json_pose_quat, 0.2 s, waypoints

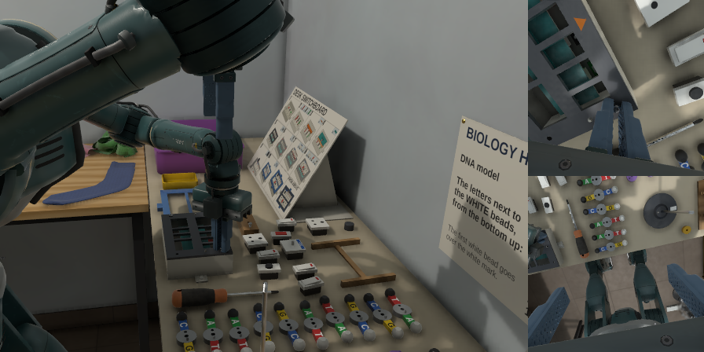R 349 -50 389, 0 0 -100, 0 -100 0, 110. L 397 184 64, 0 0 -100, 76 -65 0, 8. Base. Camera 244 -726 562, 24 91 -35, 97 -24 4
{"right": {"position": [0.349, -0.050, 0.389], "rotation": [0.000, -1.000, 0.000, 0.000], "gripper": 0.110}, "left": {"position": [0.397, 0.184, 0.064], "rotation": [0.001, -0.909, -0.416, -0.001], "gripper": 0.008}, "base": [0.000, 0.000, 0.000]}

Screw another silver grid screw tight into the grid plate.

{"left": {"position": [0.395, 0.184, 0.064], "rotation": [-0.001, -0.985, -0.171, 0.001], "gripper": 0.000}}
